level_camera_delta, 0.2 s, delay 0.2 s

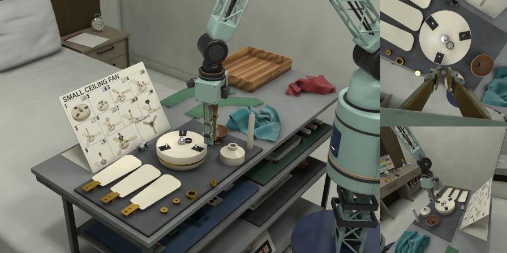R 73 953 1535, 0 100 0, 36 0 93, 19. Base. Camera 1885, 0 51 86, 100 0 0

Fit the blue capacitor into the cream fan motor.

R449472528499433500490 B500500500
